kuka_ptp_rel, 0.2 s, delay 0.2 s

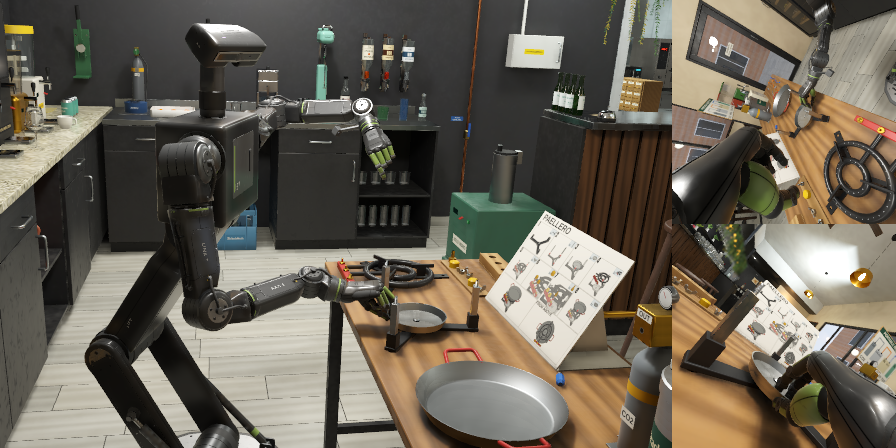R joints 9 10 -53 96 -54 -46 70, 480 23 34, 62 9 -78, 76 16 63, 0, tips 17 41 124, 24 55 125, 2 55 125, -10 43 56, -22 42 51. L joints 57 97 -51 99 134 -66 -92, 405 428 312, 42 -2 -91, -15 98 -9, 17, tips 16 -24 124, 15 -70 125, 7 -44 74, -10 -40 66, -21 -39 59. Torso joints 456. Base. Camera 594 -1552 734, -16 95 -28, 98 18 5

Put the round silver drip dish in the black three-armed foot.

R: PTP_REL {A1 -0.06, A2 -0.09, A3 0.05, A4 -0.53, A5 -0.45, A6 0.32, A7 0.52}
